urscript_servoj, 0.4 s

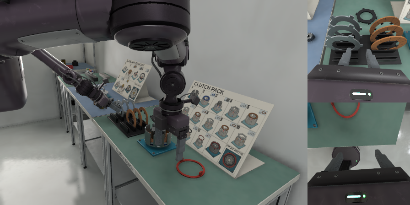R joints 104 50 -116 103 -74 6 -41, 476 -252 162, 0 0 -100, 4 -100 0, 88. L joints 66 73 -107 114 0 -39 88, 536 293 97, 76 -1 -65, -8 -99 -7, 41. Torso joints 862. Base. Camera 141 -664 495, 52 78 -33, 84 -54 3
servoj([1.8208, 0.8726, -2.0221, 1.7905, -1.2839, 0.0963, -0.7157]) # right
rq_move(50) # right
servoj([1.1449, 1.2821, -1.8588, 1.9828, 0.0050, -0.6794, 1.5435]) # left
rq_move(161) # left
set_torso([0.862])
set_base([0.000, 0.000, 0.0000])

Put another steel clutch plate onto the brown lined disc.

servoj([1.8214, 0.8742, -2.0220, 1.7933, -1.2840, 0.0952, -0.7145]) # right
servoj([1.1561, 1.2544, -1.8963, 1.9554, 0.0364, -0.6841, 1.6409]) # left
